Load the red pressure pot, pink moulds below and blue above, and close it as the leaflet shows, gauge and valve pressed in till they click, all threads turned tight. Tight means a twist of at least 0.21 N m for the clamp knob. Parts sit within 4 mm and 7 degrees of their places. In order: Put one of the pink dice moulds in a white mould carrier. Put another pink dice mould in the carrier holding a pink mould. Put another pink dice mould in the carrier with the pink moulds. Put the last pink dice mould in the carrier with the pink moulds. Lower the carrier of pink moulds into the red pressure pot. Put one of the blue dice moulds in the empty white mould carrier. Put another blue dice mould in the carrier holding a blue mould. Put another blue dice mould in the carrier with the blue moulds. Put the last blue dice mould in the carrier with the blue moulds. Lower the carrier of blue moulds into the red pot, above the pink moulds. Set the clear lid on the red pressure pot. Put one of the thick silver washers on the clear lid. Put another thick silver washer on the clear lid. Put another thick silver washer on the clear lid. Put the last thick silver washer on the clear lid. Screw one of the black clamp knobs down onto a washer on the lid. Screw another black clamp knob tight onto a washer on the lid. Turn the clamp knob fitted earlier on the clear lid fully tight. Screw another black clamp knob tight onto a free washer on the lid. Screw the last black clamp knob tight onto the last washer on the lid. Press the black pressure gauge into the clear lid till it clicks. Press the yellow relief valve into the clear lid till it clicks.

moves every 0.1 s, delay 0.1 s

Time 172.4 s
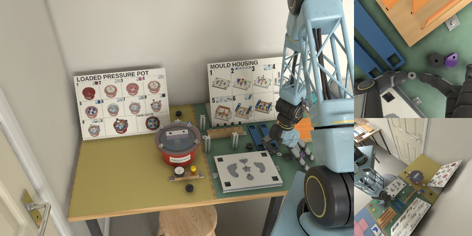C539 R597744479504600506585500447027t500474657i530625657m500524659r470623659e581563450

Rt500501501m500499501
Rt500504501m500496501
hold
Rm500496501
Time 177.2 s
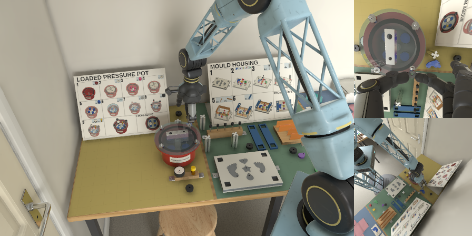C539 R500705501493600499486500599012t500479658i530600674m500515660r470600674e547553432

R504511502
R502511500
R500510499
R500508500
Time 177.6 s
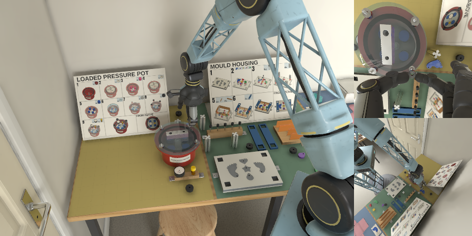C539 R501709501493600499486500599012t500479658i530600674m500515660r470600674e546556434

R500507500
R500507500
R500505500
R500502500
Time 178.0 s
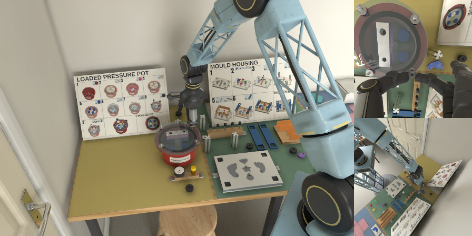C539 R501712501493600499486500599012t500479658i530600674m500515660r470600674e546557435

hold
hold
R500505500
R500509500
R500507500
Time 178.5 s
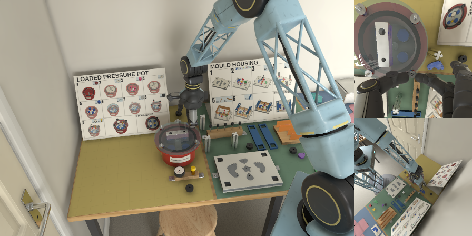C539 R501714501493600499486500599012t500479658i530600674m500515660r470600674e545558436

R500502500
hold
hold
Rm500496498
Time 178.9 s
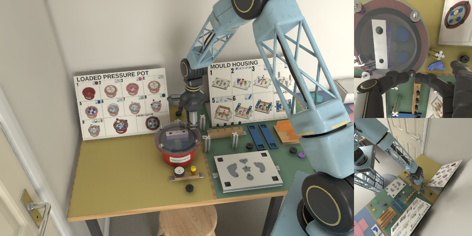C539 R501715501493600499486500599012t500479658i530600674m500515660r470600674e545558437

Rt500501500m500499500
Rt500499500m500501500
hold
Rt500498500m500502500
Rt500496500i500510494m500505500r500510494
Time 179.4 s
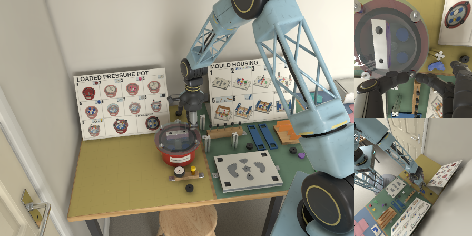C539 R501715501493600499486500599013t500479658i530600674m500515660r470600674e545558437

Rt500493500i500516490m500508500r500517490
Rt500495500i500516489m500507500r500518489
Rt500498500i500514489m500505500r500515490
Ri500510492r500509493
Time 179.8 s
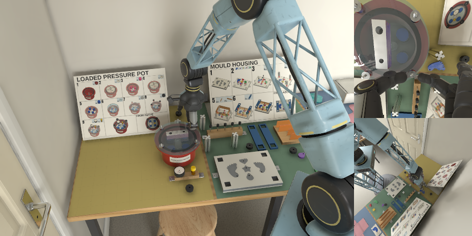C539 R501715501493600499486500599025t500474658i530614666m500522660r470614665e545558437

Rr500505495
Ri500504497r500502498
Rr500504496
Rr500503497
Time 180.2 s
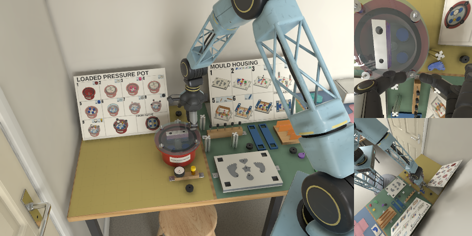C539 R501715501493600499486500599027t500473658i530624657m500525660r470621660e545558437

R500497500r500505496
R500483500
R500469500
R500463500
R500469500
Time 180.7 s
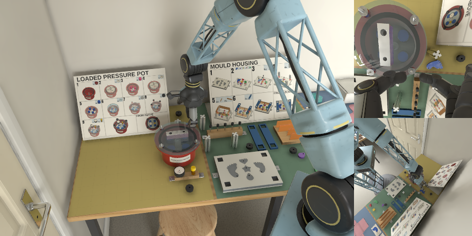C539 R501706501493600499486500599027t500473658i530625657m500525660r470623659e547553432

R500482500
hold
hold
hold
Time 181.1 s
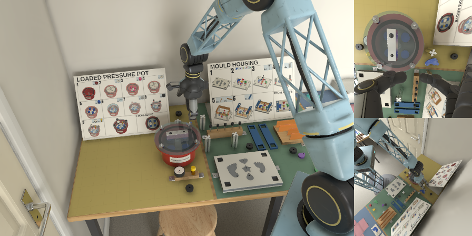C539 R501700501493600499486500599027t500473658i530625657m500525660r470623658e548551429

Rt500499500r500502498
Rt500492508i500495504m500508507r500497502
Rt500475518i500485512m500528518r500487510
Rt500450520i500474517m500551519r500478514
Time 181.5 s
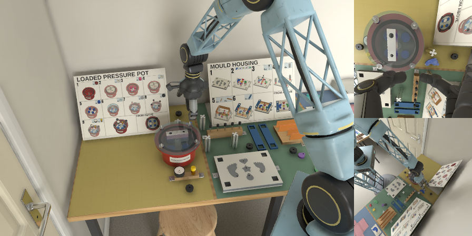C539 R501700501493600499486500599036t500470662i530622659m500529664r470620662e548551429

Rt500448512i500472517m500555510r500475514
Ri500479510r500484507
Rt500476496i500489505m500518497
hold
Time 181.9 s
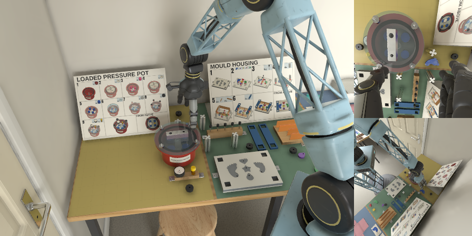C539 R501700501493600499486500599147t500417679i530592677m500587679r470590680e548551429

Rr500501499
R500500498500499500500t500500499i500498500m500499500r500499500
R500500492500494500500t500505500i500495500m500495500r500495500
R499499484500487499500t500508500i500492500m500492500r500491500
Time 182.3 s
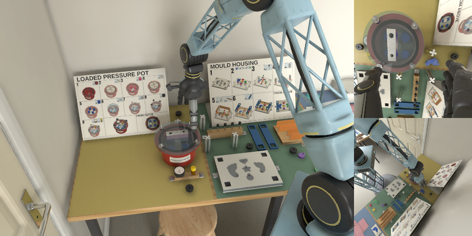C539 R501700501493600499485500599152t500410676i530589678m500589678r470590678e549550429

R499499475500479499500t500510500i500490500m500490500r500490500
R499500469500474499500t500510499i500490499m500490499r500490499
R500500464500471499500t500508499i500490499m500490499r500490499e511490491
R499500462501468499500t500506500i500490500m500490500r500490500
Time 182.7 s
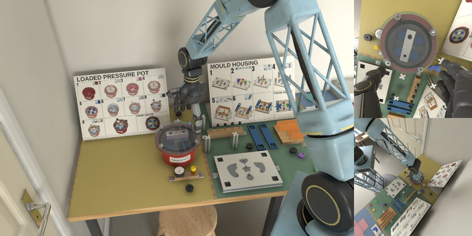C539 R501700492495600498459500591134t500420676i530578678m500578679r470578679e550548427

R499500461501467499500t500506500i500489500m500490500r500490500
R499500460500467499500t500506500i500489500m500489500r500489500
R499500461500468499500t500507500i500488500m500489500r500488500
R499500460500468499500t500508500i500489500m500489500r500488500
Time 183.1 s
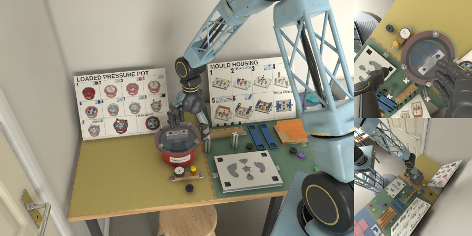C539 R500700475497600497422499563114t500427676i530565678m500565678r470565678e554543422

R499500460500468499500t500509499i500489500m500488500r500489500
R499500460500467500500t500509500i500489500m500488500r500489500
R499500460500467500500t500510500i500488500m500488500r500489500
R499501460501468500500t500510500i500488500m500488500r500488500
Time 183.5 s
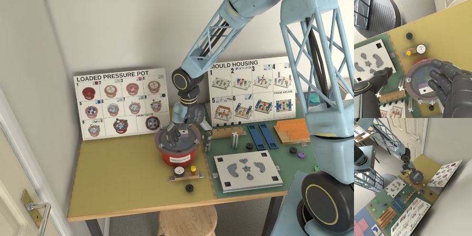C539 R500700456499600498401500513088t500437676i530550678m500549678r470550678e556538415

R499505460501468500500t500511500i500488500m500488500r500488500
R499511462500469500500t500510500i500488500m500488500r500488500
R500523468500473500500t500510500i500490500m500495500r500490500
R499534474500479500500t500511500i500495500m500495500r500495500
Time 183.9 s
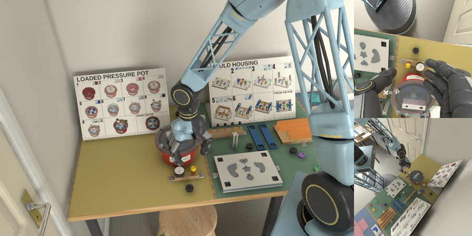C539 R499703440500600500405500468063t500449676i530536678m500535678r470536678e555538413

R499538484500487500500t500512500i500497500m500496500r500496500
R500535493t500512500r500498500
R501527499t500503500i500498500r500497500
R501519500t500516496i500491498m500491498r500491498
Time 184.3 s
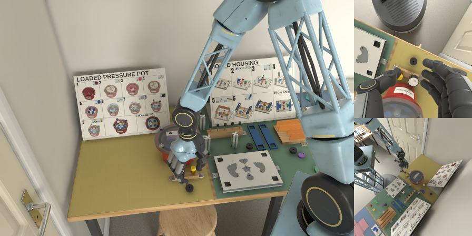C539 R499717435500600500412500453048t500460676i530532678m500532678r470531678e546543418

R500510500t500503500i500499500m500499500r500501500
Rt500503500r500501500
Rt500499501i500504501m500504501r500504501
hold
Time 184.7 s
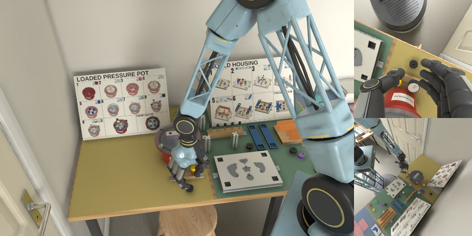C539 R499722434500600500412500453038t500467675i530528678m500528678r470529678e542547420

R500502501
R500511501500501500500r500501500
R500522501500502500500
R499528501500502500500
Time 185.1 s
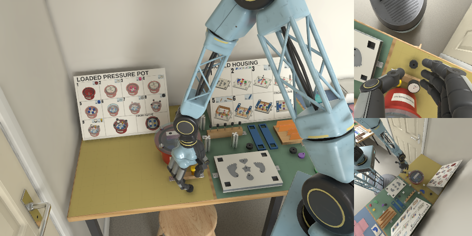C539 R499724435500600500411500454040t500467676i530530678m500530678r470530678e541548420

R499528501
R500524500
R500519500
R500511500
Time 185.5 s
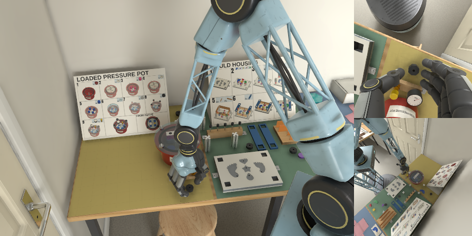C539 R499736435500600499410500456040t500467676i530530678m500530678r470531678e530557425

hold
hold
hold
Rt500501500i500499500m500498500r500498500
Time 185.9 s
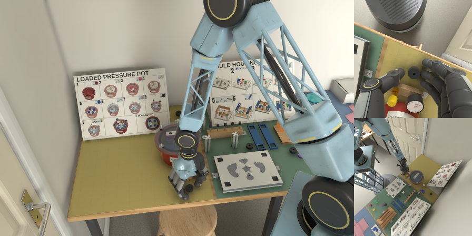C539 R499738435500600500410500456040t500467676i530530678m500530678r470531678e528558425

Rt500504500i500495500m500495500r500495500
hold
Rt500504500i500495500m500495500r500495500
Rt500504500i500495500m500495500r500495500
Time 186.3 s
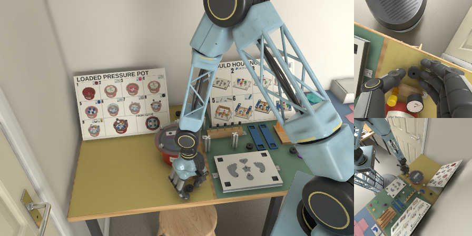C539 R499738435500600500410500455032t500470675i530526678m500526678r470526678e528557425

Rt500504500
Rt500504500
Rt500507498i500497499m500496499r500497499
Rt500515495i500493498m500491497r500493498
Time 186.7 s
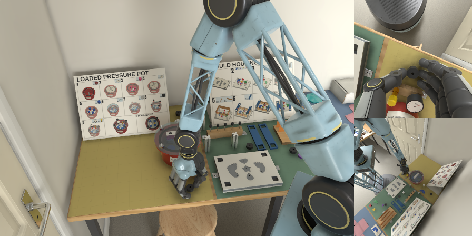C539 R499738435500600500410500455027t500473676i530522678m500524678r470523678e528557425

Rt500519492i500491496m500488495r500490496
R500498500t500515494i500493498m500488496r500493498
R500485500t500512496i500496499m500484495r500495499
R500469500t500507499i500499501m500484496r500499501
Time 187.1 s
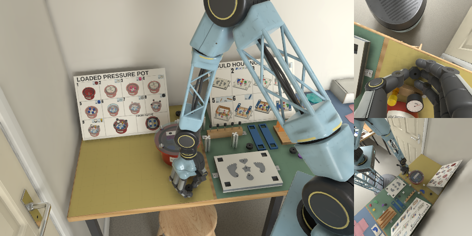C539 R499737435500600500410500455023t500480673i530514675m500527679r470514675e529557425

R499452502500497500500t500505499i500501501m500486497r500501501
R495444506500491500500t500503499i500503501m500488497r500503501
R489449514500479500500t500501500i500504501m500490497r500504501e550479500
R483460521499468500500t500499500i500504501m500491497r500505501e541492512
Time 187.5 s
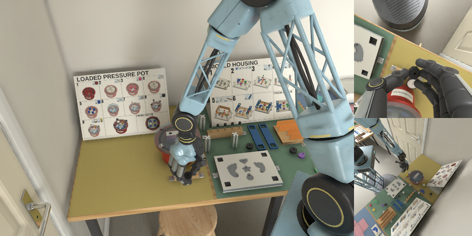C539 R497717437500600501415500447024t500478674i530515676m500526679r470515676e544546420

R478472527499461500500t500499500i500504501m500492498r500504501e530504522
R475482528499457500500i500503501r500503501e521512528
R475488529499454500500t500502500i500501501m500492498r500501501
R475490530499454500500t500506499i500499500m500492498r500499500
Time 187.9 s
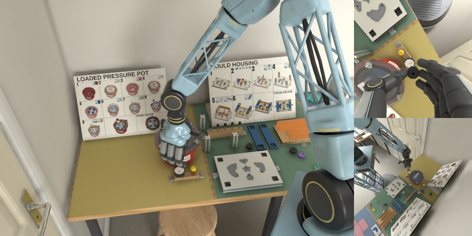C539 R487706449500600500465500406025t500474675i530519677m500523678r470519677e559548430

R476491530500455500500t500509497i500497499m500491497r500497499
R476491528500456500500t500508497i500498499r500498499
R476491527500458501500t500506498i500499500m500493498r500499500
R477491527500459501500t500503499i500501500r500501500
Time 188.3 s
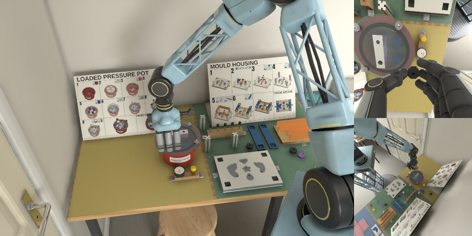C539 R477701461500600500528499404025t500476675i530517677m500524679r470517677e563557442

R481493523500465501500m500493498
R486495516500473500500
R492497509501484500500m500492498
R496498504t500505499i500499500m500491497r500499500
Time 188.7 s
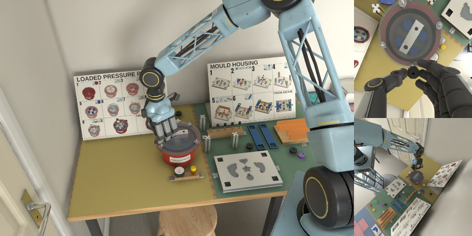C539 R471699469500600500564499423025t500475675i530518677m500524679r470518677e564564449

Rt500506499m500490497
hold
Rm500492498
R501502498t500504499i500501500m500493498r500501500
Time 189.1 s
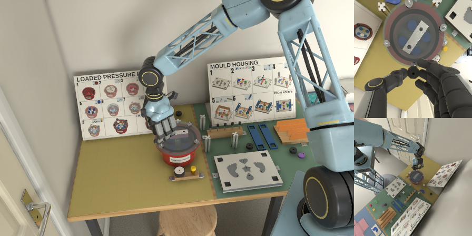C539 R471699469500600500564500423025t500475676i530517677m500524678r470517677e564564449

R501506496t500502500i500502501
R501510497t500501500m500494499r500502501
R500512498i500502501
R500512499m500495499r500502501
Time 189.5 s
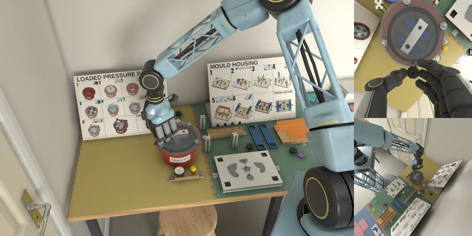C539 R471703468500600500564500423026t500474676i530519677m500524679r470519677e563565450

R500510499t500501499e500508506
R501509500e501508506
R501510501i500501500e499507505
R500509500e497504503
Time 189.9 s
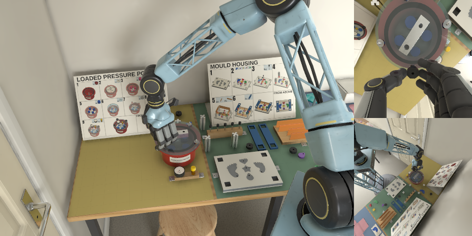C539 R471706468500600500564500423026t500473676i530519678m500523679r470520678e563568451

R499505499500499500500m500496499e498502501
Rt500503499m500495498e499500500
Rt500505499i500499500m500494498r500499500
Rt500506498i500498499
R500501501500513500500t500512496i500495498m500490497r500495498
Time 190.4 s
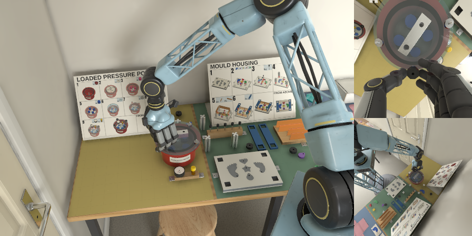C539 R471708468500600500565500424025t500474676i530520678m500523678r470520678e562569452

R501501501500532500500t500519493i500491497m500486496r500491497
R501500501500545500500t500523491i500490497m500483494r500490496
R502500501500549500500
R502500500500550500500m500481494
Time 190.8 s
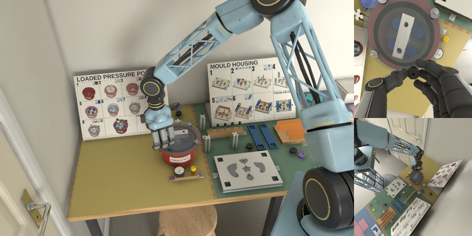C539 R471708468500600500523500403023t500477675i530511675m500524679r470510674e557564447

R503500499501550500500r500498500
R503500498501551500500t500520492
R503500498500552499500m500479493
R503500498500552499500e484490482
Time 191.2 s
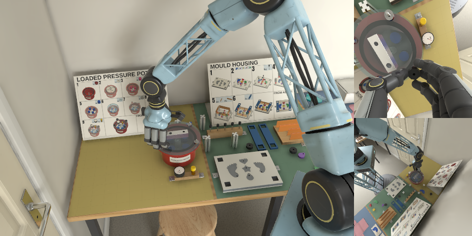C539 R472708469499600500452500412023t500478675i530509674m500525679r470508674e550559439

R503500497501551499500
R503500497501551499500
R502500496500552499500i500498500m500477493r500499500
R502500496500553500500
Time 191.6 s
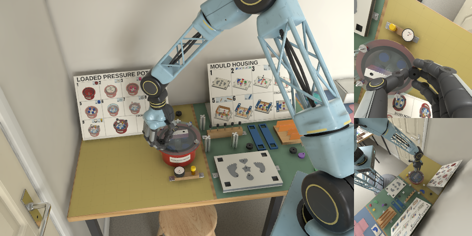C539 R472708469500600500405500468023t500479675i530509674m500526679r470508674e543555431

R501500496500554500500
R501500496500554499500
R500500496500554498500i500499500m500475492r500499500
R500500496500554499500
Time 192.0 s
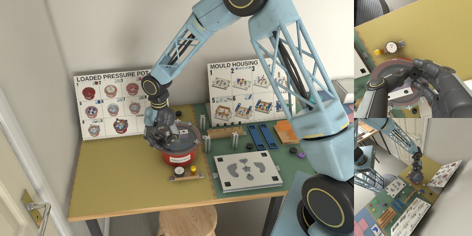C539 R473708468499600500410499544023t500480675i530507674m500526679r470507674e535552423

R499500496500554499500
R499500497500554499500e481499482
R499500497500554499500
R499500497500554499500
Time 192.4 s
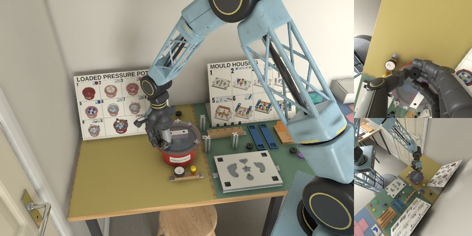C539 R472708467499600500458499591023t500480675i530506674m500526679r470506674e529551417

R499500498499554499500
R499500499499554500500
R499500499500554500500
R499500499500554500500
